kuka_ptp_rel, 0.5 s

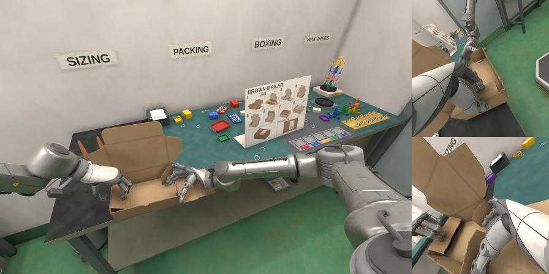R joints 45 55 -70 102 134 3 18, 620 -86 856, -4 97 -26, 99 1 -14, 104, tips 6 -40 114, 25 143 112, 7 85 135, -7 84 132. L joints 96 47 -132 89 2 28 74, 616 105 888, 0 1 -100, 0 100 1, 30, tips 15 -26 134, 25 -72 135, 7 -74 135, -11 -44 67. Torso joints 733. Base. Head -23 37. Camera 134 -34 1446, 74 -31 -60, -39 -92 0

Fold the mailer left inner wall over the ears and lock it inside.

R: PTP_REL {A1 1.45, A2 0.40, A3 -2.33, A4 1.03, A5 1.47, A6 2.99, A7 -0.36}
R: SET_ring({ring_x -0.7, ring_y 5.5, ring_z -0.2})
L: PTP_REL {A1 -0.02, A2 -0.12, A3 0.07, A4 -0.72, A5 0.04, A6 1.07, A7 -0.37}
L: GRIP(14.2)
L: SET_thumb({thumb_x -1.0, thumb_y 3.2, thumb_z 1.0})
L: SET_index({index_x 0.2, index_y 0.9, index_z 0.3})
L: SET_middle({middle_x 0.6, middle_y -0.1, middle_z 0.3})
L: SET_ring({ring_x 0.0, ring_y -0.8, ring_z -3.9})
